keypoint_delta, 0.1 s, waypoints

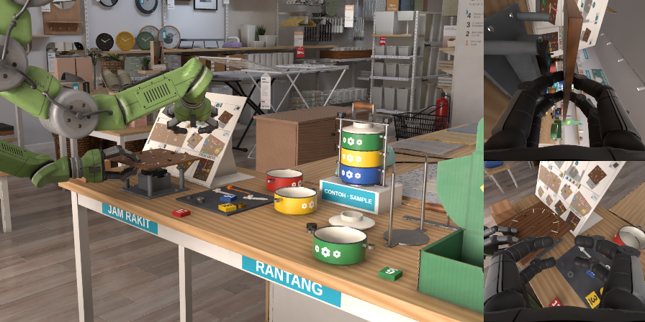R -133 249 1545, -8 58 81, 100 0 10, 28, tips 18 -22 130, 18 22 131, -18 22 130, -18 -22 130. L -306 366 1625, 93 -2 35, -1 -100 -1, 0, tips 18 9 146, 18 -6 145, -18 -6 145, -18 9 146. Base. Camera 462, 0 22 98, 100 0 0

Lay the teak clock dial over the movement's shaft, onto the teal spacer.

R499499499496501501505501501t500500500i500500501m500501501r500500501 L500507500499500500499500500t500465473i500545458m500545460r500452459 B500500500
